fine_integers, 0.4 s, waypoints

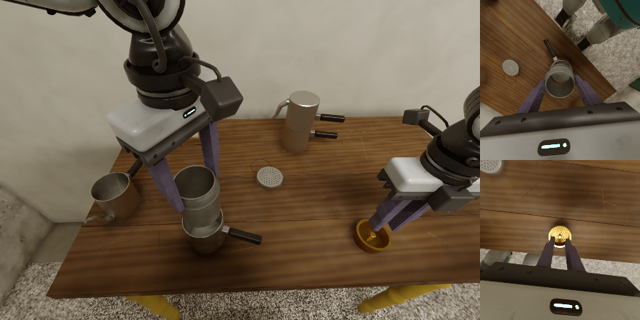R 343 -288 82, 0 0 -100, 0 -100 0, 26. L 357 74 188, 1 0 -100, -81 59 -1, 74. Base. Camera 150 0 468, 69 0 -73, 0 -100 0
34311,-28815,8185,-31409,39,-46,2618,35699,7440,18847,-14180,27924,-53,7382,0,0,0

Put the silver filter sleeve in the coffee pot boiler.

34312,-28820,8178,-31411,39,-47,2618,35209,7440,18647,-14459,27868,11,6427,-17,2,0
